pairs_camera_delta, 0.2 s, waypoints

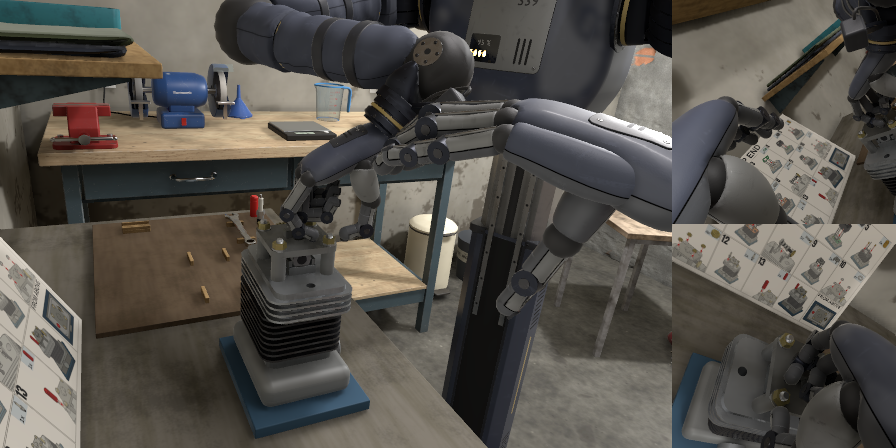R -9 21 575, -8 93 36, -98 -1 -19, 11, tips 17 29 106, 17 66 108, 7 43 74, -10 40 66, -21 40 59. L 82 2 343, -57 53 63, 55 81 -18, 96, tips 15 12 123, 21 -106 124, 4 -107 125, -13 -107 121, -28 -103 103. Base. Camera 1286, 7 -93 -36

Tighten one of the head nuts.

R: position x=-1 y=+1 z=+3 rotation rx=+0.5 ry=-4.5 rz=-2.3 grip=+1 thumb thumb_x=+0 thumb_y=+0 thumb_z=+0 index index_x=-2 index_y=+1 index_z=+1 middle middle_x=+0 middle_y=+0 middle_z=-1 ring ring_x=+0 ring_y=+0 ring_z=+0 little little_x=+0 little_y=+0 little_z=+0 | L: position x=-1 y=-1 z=+1 rotation rx=-0.1 ry=+0.0 rz=-0.1 thumb thumb_x=+0 thumb_y=-1 thumb_z=+1 index index_x=+0 index_y=+0 index_z=+0 middle middle_x=+0 middle_y=+1 middle_z=+0 little little_x=+0 little_y=-2 little_z=+0 | base forward=+0 left=+0 turn_left=+0.0
